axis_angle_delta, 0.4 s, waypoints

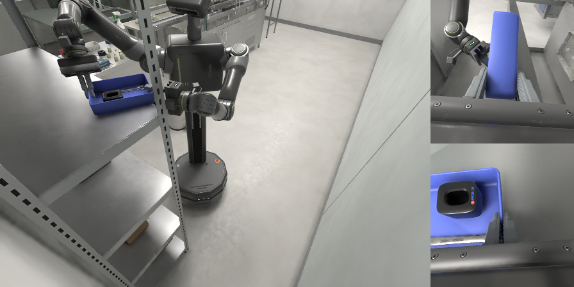R 504 -409 1405, 62 16 -77, 26 -97 0, 4. L 508 -213 1394, -43 -90 0, 0 0 -100, 45. Camera 1185 -112 1810, -69 15 -71, 18 98 3

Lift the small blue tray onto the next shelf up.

right position: -0.1 0.1 0.0; rotation: 0.66 -0.42 -0.62 0.2; gripper: 0.0
left position: -0.1 -0.1 0.0; rotation: 0.69 -0.37 0.63 0.4; gripper: 7.1
